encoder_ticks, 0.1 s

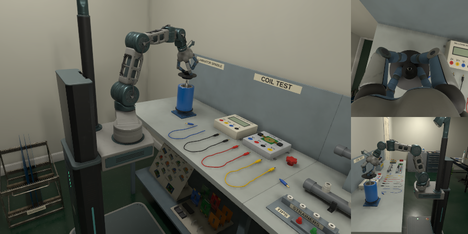R joints -71 60 10 80 -1 57 135, 613 262 316, 53 12 -84, -43 -82 -39, 42, tips 0 -22 153, 17 0 151, 0 40 158, -39 0 158. Torso joints 586. Base. Camera -338 -925 649, 54 74 -41, 82 -56 7
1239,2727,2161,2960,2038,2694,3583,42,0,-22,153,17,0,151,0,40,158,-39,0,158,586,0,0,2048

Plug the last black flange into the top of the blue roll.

1237,2728,2170,2975,2040,2680,3582,27,0,-22,153,18,0,151,0,18,150,-16,0,150,586,0,0,2048
